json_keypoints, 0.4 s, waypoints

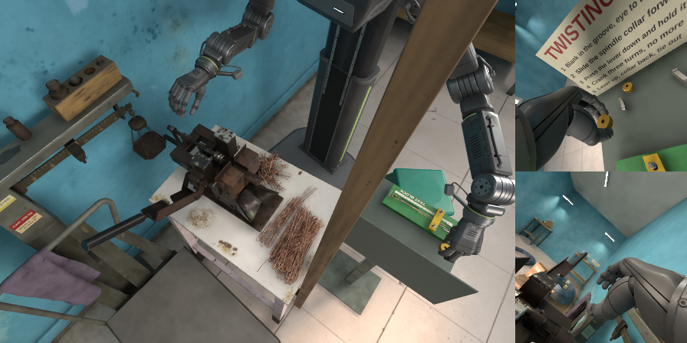R 536 -83 285, 64 18 -75, 72 20 67, 35, tips 12 15 105, 18 63 106, 3 63 105, -10 64 102, -23 65 92. L 258 617 99, 0 0 -100, -92 -39 0, 19, tips 12 -23 104, 20 -55 105, 5 -55 106, -9 -35 47, -18 -35 43. Base. Camera 771 460 925, -33 -38 -87, -73 69 -2
{"right": {"points": [459.0, -103.7, 374.6, 516.4, -88.0, 266.7, 556.1, -77.2, 303.6], "thumb": [12.3, 15.3, 104.7], "index": [17.8, 63.3, 105.6], "middle": [3.0, 63.1, 105.3], "ring": [-10.5, 63.7, 102.4], "little": [-23.2, 65.2, 91.6]}, "left": {"points": [258.3, 616.6, 219.2, 240.0, 609.0, 99.2, 276.2, 624.5, 99.1], "thumb": [12.3, -22.9, 104.3], "index": [20.2, -54.7, 105.3], "middle": [5.1, -54.9, 105.5], "ring": [-8.7, -35.2, 47.2], "little": [-18.3, -34.7, 42.9]}, "base": [0.0, 0.0, 0.000]}

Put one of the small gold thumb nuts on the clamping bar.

{"right": {"points": [458.8, -103.7, 374.6, 516.1, -88.0, 266.7, 556.1, -77.1, 303.9], "thumb": [12.2, 14.6, 104.3], "index": [17.8, 64.0, 105.5], "middle": [2.6, 63.2, 105.0], "ring": [-10.5, 63.3, 102.1], "little": [-23.3, 64.9, 91.7]}, "left": {"points": [172.9, 573.1, 218.2, 161.4, 568.0, 98.2, 183.8, 577.6, 98.1], "thumb": [12.1, -28.5, 103.5], "index": [19.7, -51.4, 104.6], "middle": [5.1, -51.5, 104.4], "ring": [-9.0, -35.4, 46.9], "little": [-17.7, -34.0, 43.5]}, "base": [0.0, 0.1, 0.000]}
